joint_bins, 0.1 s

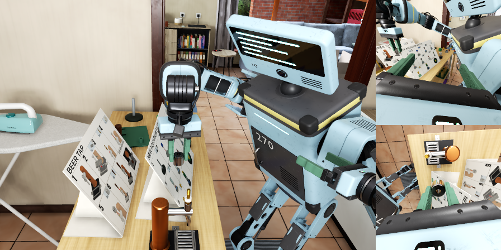R joints 135 2 -91 64 -69 100 -12, 518 19 306, -1 -1 -100, 96 -26 -1, 31. L joints 28 51 41 134 -33 79 -39, 258 268 376, 3 -100 -7, -98 -1 -21, 110. Torso joints 445. Base. Camera 843 631 783, -44 -76 -48, -88 48 4

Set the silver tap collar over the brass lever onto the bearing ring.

125 116 128 114 126 127 117 52 128 128 128 128 128 128 128 255 128 128 128 128
